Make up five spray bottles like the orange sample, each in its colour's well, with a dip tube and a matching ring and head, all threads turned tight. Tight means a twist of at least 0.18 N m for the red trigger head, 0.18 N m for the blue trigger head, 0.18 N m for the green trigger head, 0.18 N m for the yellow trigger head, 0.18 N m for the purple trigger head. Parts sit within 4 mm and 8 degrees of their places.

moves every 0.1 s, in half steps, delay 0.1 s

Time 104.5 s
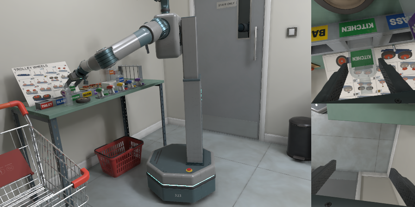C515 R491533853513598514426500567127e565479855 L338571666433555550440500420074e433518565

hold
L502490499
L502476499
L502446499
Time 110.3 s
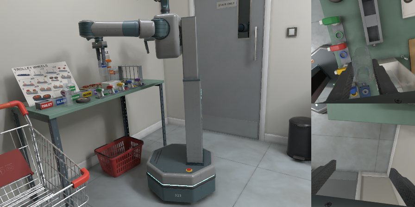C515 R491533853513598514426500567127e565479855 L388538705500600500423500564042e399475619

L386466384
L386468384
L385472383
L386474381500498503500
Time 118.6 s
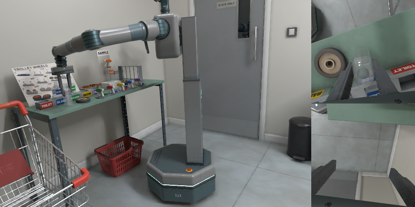C515 R491532853513598514426500567127e565479855 L347574628500600500427500432042e415493579

L503468500
L506436501500502500500
L514410507500506500500
L533398524500520500500
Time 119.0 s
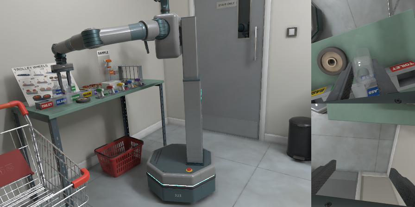C515 R491532853513598514425500567127e565479855 L347566629500600500426500433042e415490578

L555400548500534500500
L574420579500550500500
L583444603500562500500
L579468627500572497500
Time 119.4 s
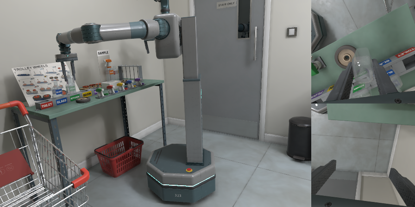C515 R491532853513598514426500567127e565479855 L357553639499600500412499452042e416484577

L568486641500576497500e458494569
L551498650500576497500e449496589
L538504656500576500500e446498604
L528508659500576500500
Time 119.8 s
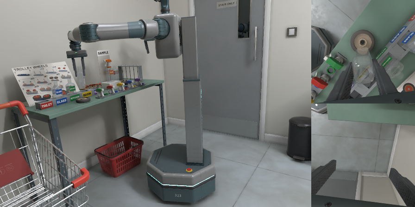C515 R491533853513598514426500567127e565479855 L366552663500600499400500492042e409483589

L522510658503576500500
L519514658502576499500
L521516654503574500500
L522520640501568502500
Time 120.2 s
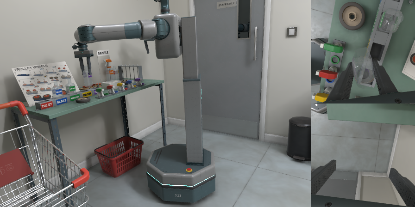C515 R491533853513598514425500567127e565479855 L368553685501600500404501529042e402484604

L524522620501558502500
L520524587501542502500
L516522557501528502500
L510516528
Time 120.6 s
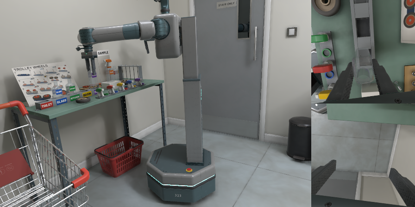C515 R491533853513598514425500567127e565479855 L372558705500600499418500558042e398487624

hold
L503502500502502499500
hold
hold
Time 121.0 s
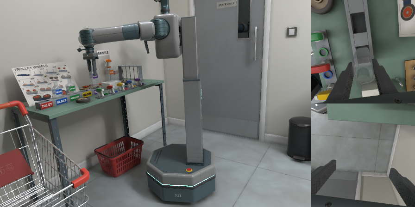C515 R491532853513598514425500567127e565479855 L372559707500600500420500560042e398488625

hold
L500506497
L500514497
L500522497
L500524497
